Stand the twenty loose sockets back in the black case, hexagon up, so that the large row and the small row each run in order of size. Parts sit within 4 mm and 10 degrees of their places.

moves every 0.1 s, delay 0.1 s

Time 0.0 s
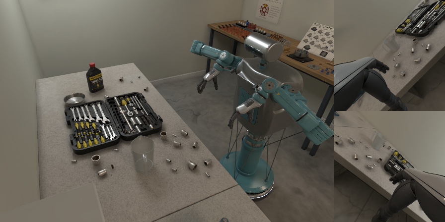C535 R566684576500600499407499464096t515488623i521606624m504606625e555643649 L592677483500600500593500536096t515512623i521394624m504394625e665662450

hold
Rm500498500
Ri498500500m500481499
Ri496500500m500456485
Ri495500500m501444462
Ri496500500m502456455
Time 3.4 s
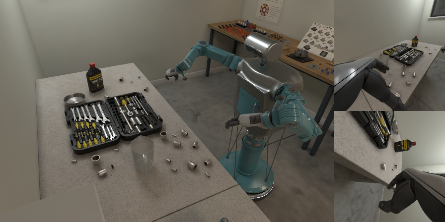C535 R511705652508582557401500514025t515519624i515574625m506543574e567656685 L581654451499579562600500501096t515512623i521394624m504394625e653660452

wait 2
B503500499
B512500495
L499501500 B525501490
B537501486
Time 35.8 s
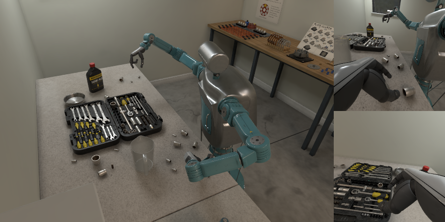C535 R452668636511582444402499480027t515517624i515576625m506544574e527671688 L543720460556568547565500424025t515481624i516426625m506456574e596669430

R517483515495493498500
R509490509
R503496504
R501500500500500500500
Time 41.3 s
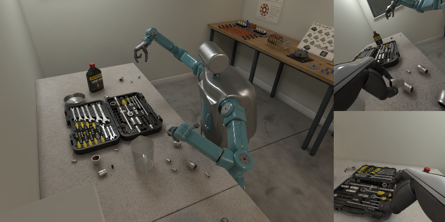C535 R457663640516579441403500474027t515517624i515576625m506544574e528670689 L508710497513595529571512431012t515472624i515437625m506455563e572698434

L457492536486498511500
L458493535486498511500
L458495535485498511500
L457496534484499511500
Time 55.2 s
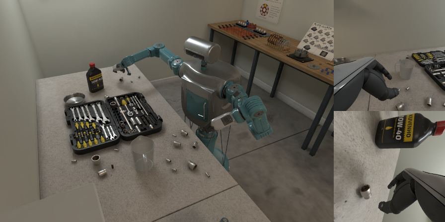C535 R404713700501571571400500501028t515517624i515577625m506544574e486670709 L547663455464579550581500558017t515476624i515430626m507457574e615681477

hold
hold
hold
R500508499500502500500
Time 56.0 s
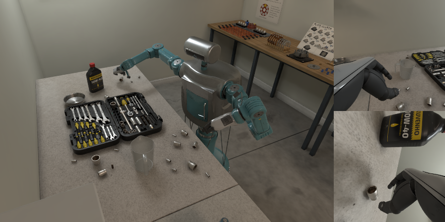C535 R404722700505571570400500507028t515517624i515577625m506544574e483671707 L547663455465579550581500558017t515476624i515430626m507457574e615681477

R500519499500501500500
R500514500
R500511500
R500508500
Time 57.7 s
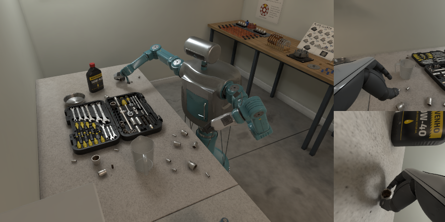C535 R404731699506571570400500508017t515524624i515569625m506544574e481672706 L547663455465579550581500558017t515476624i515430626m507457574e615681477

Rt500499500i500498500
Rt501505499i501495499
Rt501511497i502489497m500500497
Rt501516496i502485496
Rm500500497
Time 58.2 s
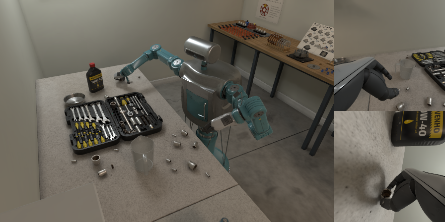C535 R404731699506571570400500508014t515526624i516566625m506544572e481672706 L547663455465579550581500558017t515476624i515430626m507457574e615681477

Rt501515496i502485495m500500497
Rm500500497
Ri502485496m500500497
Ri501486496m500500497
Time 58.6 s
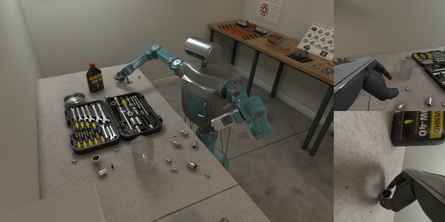C535 R404731699506571570400500508014t515526624i516566625m506544568e481672706 L547663455465579550581500558017t515476624i515430626m507457574e615681477

hold
R500499500m500500497
R500495500
R500490500m500500497
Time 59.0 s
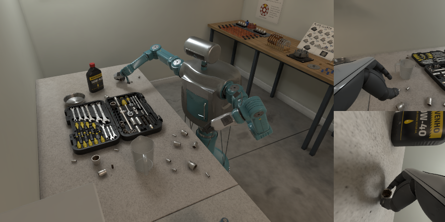C535 R404730699506571570400500508014t515526624i515566625m506544565e481672706 L547663455465579550581500558017t515476624i515430626m507457574e615681477

R500485500
R500479500
R500469499m500501499
R501461495499499500500
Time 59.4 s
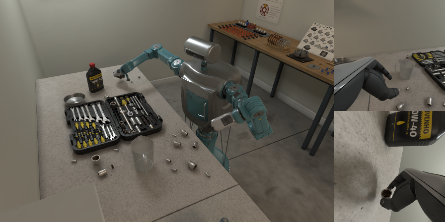C535 R404722699506571570400500508014t515526624i515566625m507544563e483671707 L547663455465579550581500558017t515476624i515430626m507457574e615681477

R502458485495496500500
R503461476491493500500e505502503
R504473467488490500500
R504485462486489500500
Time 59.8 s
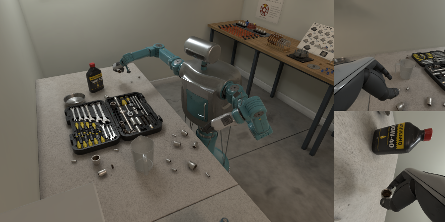C535 R405707690499579562400500499014t515526624i515566625m507545563e485671708 L547663455465579550581500558017t515476624i515430626m507457574e615681477

R504492460485488499500
R505495460485488498500
R504495460485488498500
R504495459485488497500
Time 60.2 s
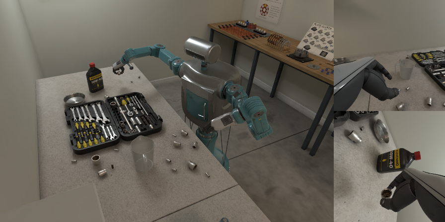C535 R407705673492590543402501481014t515526624i515566625m507545563e485671708 L547663455465579550581500558017t515476624i515430626m507457574e615681477

R504495460486488496500
R504496460486488496500
R503496460485488495500
R503495461486488495500
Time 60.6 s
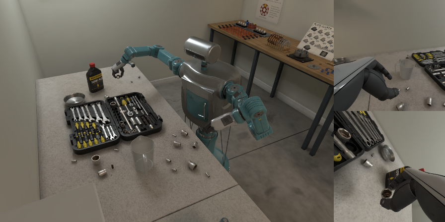C535 R409703655493597522407501464014t515526624i515566625m507545563e482672706 L547663455465579550581500558017t515476624i515430626m507457574e615681477

R503496461486488494500
R503497460486488493500
R503497460487488493500
R503498460487488492500
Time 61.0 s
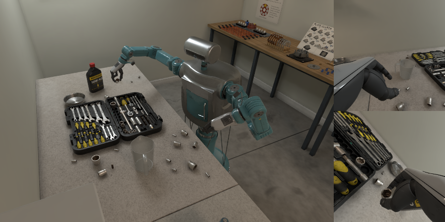C535 R411702637500600503415501448014t515526624i515566625m507545563e476673702 L547663455465579550581500558017t515476624i515430626m507457574e615681477

R502500460488488492500
R502502460488488491500
R502502460488487491500
R502502460489488490500
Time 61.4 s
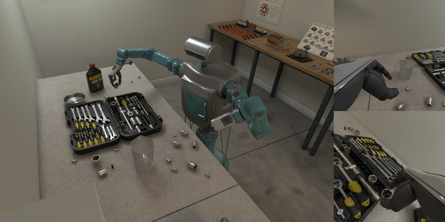C535 R412702620514598487426502433014t515526624i515566625m507545563e468675695 L547663455465579550581500558017t515476624i515430626m507457574e615681477

R502503460489488490500
R502503459490488489500e479502475
R501502459490488489500e479503471
R501501459491488489500
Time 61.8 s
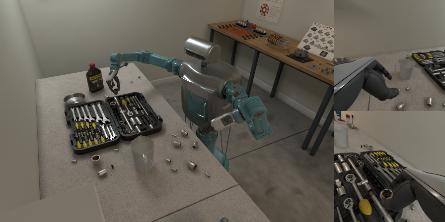C535 R414703602533592477439502421014t515526624i515566625m507545563e459676684 L547663455465579550581500558017t515476624i515430626m507457574e615681477

R502504459492488488500
R502504459492488488500
R502505459492488488500t500514497i503485496
R501507460493489488500
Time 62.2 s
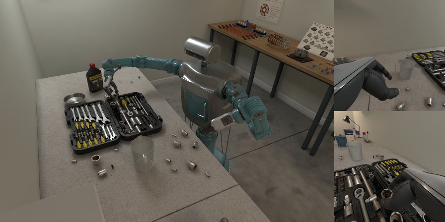C535 R416704585553581475455502411014t515526624i515566625m507545563e451680667 L547663455465579550581500558017t515476624i515430626m507457574e615681477

R501513466495491490500
R501517475496493492500
R501519485498496495500
R500518492499498498500
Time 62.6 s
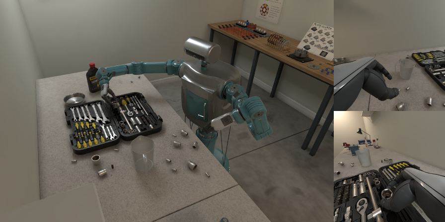C535 R417711574565572477465502406014t514526624i516566625m507545563e448684652 L547663455465579550581500558017t515476624i515430626m507457574e615681477

R500515496499499499500
R500511498
R500506499t502515496
R500502500
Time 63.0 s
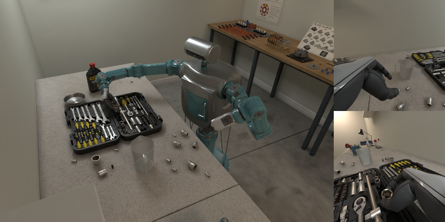C535 R417716572566571477466501406014t514526624i516566625m507545563e448687650 L547663455465579550581500558017t515476624i515430626m507457574e615681477

hold
hold
R500501500501499500500
R501502500502499502500
R501504500503499503500
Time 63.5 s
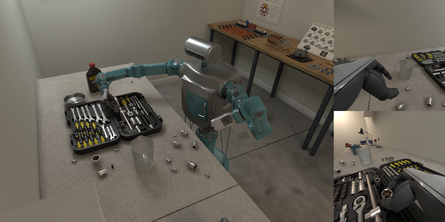C535 R417716572566572478467502406014t514526624i516566625m507545563e448687649 L547663455465579550581500558017t515476624i515430626m507457574e615681477

R501504501503500503500t503515496
R502505500503499503500e500495502
R502505500503499503500
R501504501503500503500
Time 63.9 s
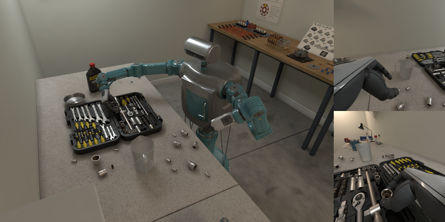C535 R418718573563576482467505406014t515526624i516566625m507545563e448685650 L547663455465579550581500558017t515476624i515430626m507457574e615681477

R500505501
R500505500
R500505500
R500504500
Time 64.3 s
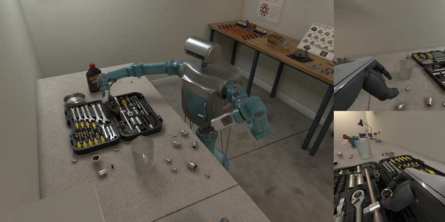C535 R418721573561577483467506406014t515526624i516566625m507545563e448686651 L547663455465579550581500558017t515476624i515430626m507457574e615681477

R500503500
R500503500
R500502500
R500502500
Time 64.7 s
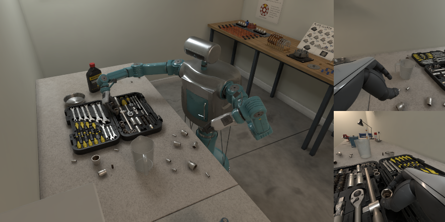C535 R418722573561577483467506406014t515526624i516566625m507545563e448686651 L547663455465579550581500558017t515476624i515430626m507457574e615681477

R500502500
R500502500
hold
Rt503515496i501486496
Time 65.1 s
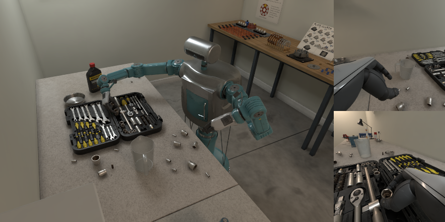C535 R418723573561577483467506406014t515526624i516566625m507545563e448687651 L547663455465579550581500558017t515476624i515430626m507457574e615681477

hold
hold
hold
R499500500t501511497i501489497
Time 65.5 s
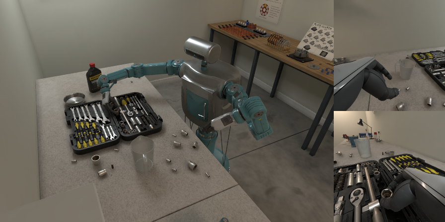C535 R418723573561577483467506406014t516526624i515566625m507545563e448687651 L547663455465579550581500558017t515476624i515430626m507457574e615681477

Rt500504499i500496499
Rt500499500i500501500
Rt500499500i500501500
Rt500498500i500502500
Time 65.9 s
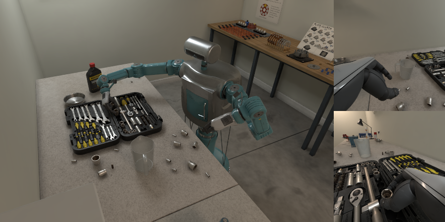C535 R417723573561577483467506406017t516525624i515568625m507545563e448687650 L547663455465579550581500558017t515476624i515430626m507457574e615681477

Rt500498500i500502500
Ri501503500m500499504
Rt499498500i500503500m500498507
Rm500498508
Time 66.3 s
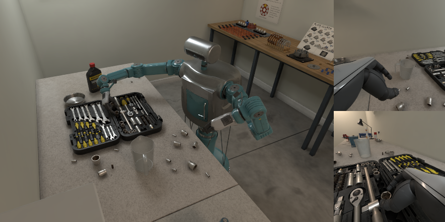C535 R417723573561577483467506406019t516523624i515570625m507544566e448687650 L547663455465579550581500558017t515476624i515430626m507457574e615681477

Ri500501500m500500506
Rm500501505
Rm500500502
Rm500500502
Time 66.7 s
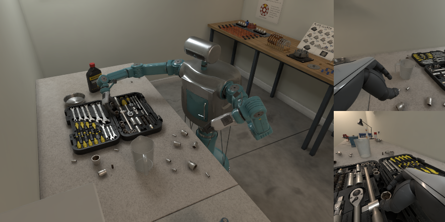C535 R417723573561577483467506406020t515522624i515571625m507543573e448687650 L547663455465579550581500558017t515476624i515430626m507457574e615681477

hold
R500499500
R500496500
R499495501t500504500i500495500
R497497505m500500501
R497499506t500504500
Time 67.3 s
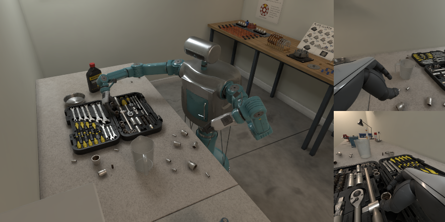C535 R417721573561577483467506406018t515524624i515569625m507543574e448686651 L547663455465579550581500558017t515476624i515430626m507457574e615681477

Rt500504500i500495500
Ri500495500
Rt500503500i500495500
Rt499504500i500495500
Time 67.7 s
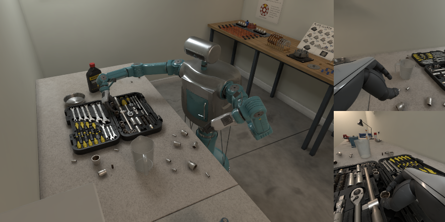C535 R417721575561577483467506406010t516528624i515564625m507543574e448686651 L547663455465579550581500558017t515476624i515430626m507457574e615681477

Ri500495500
Rt500504500i501495500
Rt500504500i500496500
Rt500504500i500497500
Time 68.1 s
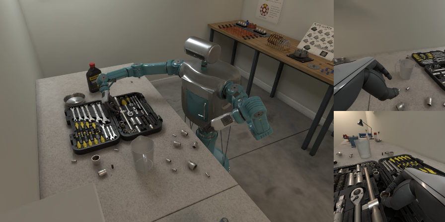C535 R417721575561577483467506406004t515532624i516558626m507543574e448686651 L547663455465579550581500558017t515476624i515430626m507457574e615681477

Rt500504500
Rt500504500i500499500
R500501500t501503499i501496498m500500499
R499503500t500501500i500500499m500501500
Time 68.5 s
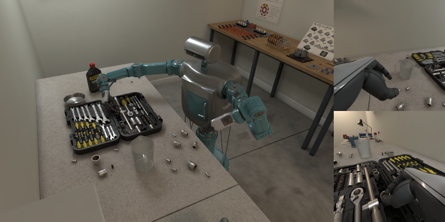C535 R417721574561577483467506406000t515536624i516556626m507543574e448686651 L547663455465579550581500558017t515476624i515430626m507457574e615681477

R499504500t500501500i500501500
R500504500
R500503500
R500503500
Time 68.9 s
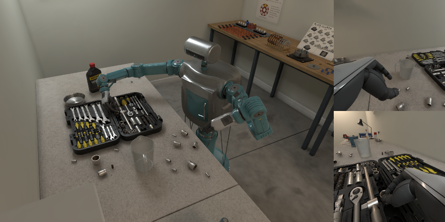C535 R417723574561577483467506406000t515538624i516556625m507544574e448687651 L547663455465579550581500558017t515476624i515430626m507457574e615681477

R500503500
R500503500
hold
hold
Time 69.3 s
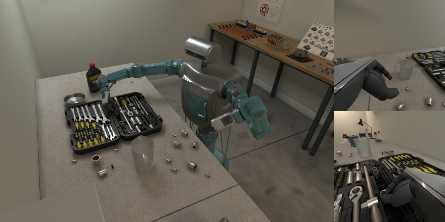C535 R416724575561577483467506406000t516538624i516556625m507544574e448687650 L547663455465579550581500558017t515476624i515430626m507457574e615681477

R499493502
R498484505501501502500t499500500
R494476512501503505500
R491475521502504507500t499496500i499503500
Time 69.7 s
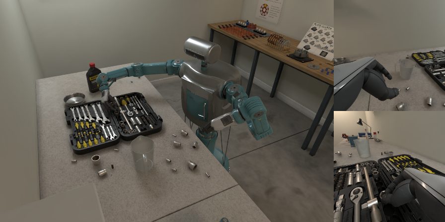C535 R415718577558579483465506407000t515538624i516556625m507544574e448685653 L547663455465579550581500558017t515476624i515430626m507457574e615681477

R487481530504507510500t500490500i499509500
R484490536505508512500t500485500i499514500
R483495538506509513500t500482500i499518500
R482498539506509513500t500486500i500514500e511490532
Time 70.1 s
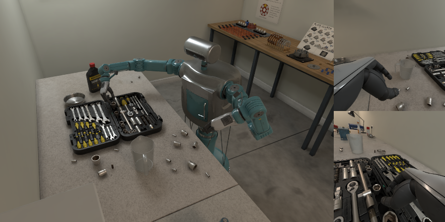C535 R408713591543589483454505411017t515525624i515569625m507544574e451681666 L547663455464579550581500558017t515476624i515430626m507457574e615681477

R482499539506509513500t500491500
R482500539507509513500
R483500538508509513500
R483500538508509513500
